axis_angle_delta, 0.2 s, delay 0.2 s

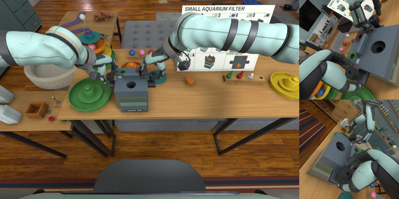R 436 -11 173, 0 -1 -100, 24 97 -1, 35, tips 12 15 104, 20 63 105, 5 63 105. L 430 149 171, -1 1 -100, -89 46 1, 35, tips 13 -15 105, 20 -63 105, 5 -63 106. Base. Head 0 54. Camera 82 1 545, 55 0 -83, 0 -100 0

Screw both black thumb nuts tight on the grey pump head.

right position: 0.1 0.0 0.0; rotation: 0.00 0.00 1.00 50.1; gripper: 3.6; thumb: 0.0 0.0 0.0; index: 0.0 -0.1 0.0; middle: 0.0 0.0 0.0
left position: 0.2 -0.1 0.1; rotation: -0.01 -0.02 1.00 50.6; gripper: 3.6; thumb: 0.0 0.0 0.0; index: 0.0 0.0 0.0; middle: 0.0 0.0 0.0
base: 0.0 0.0 0.0
head: -0.1 -0.1
